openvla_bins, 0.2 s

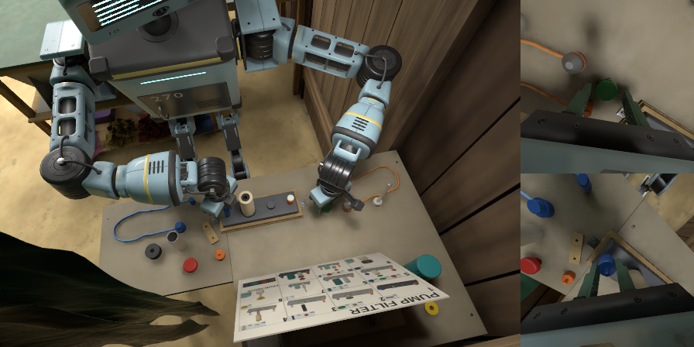R -106 106 874, 4 48 87, 47 -78 41, 29. L 205 97 913, 6 49 87, -86 48 -20, 56. Base. Camera 889, -6 -48 -87

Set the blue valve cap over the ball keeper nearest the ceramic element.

129 130 130 128 129 127 45 128 128 128 128 128 128 129 128 128 128
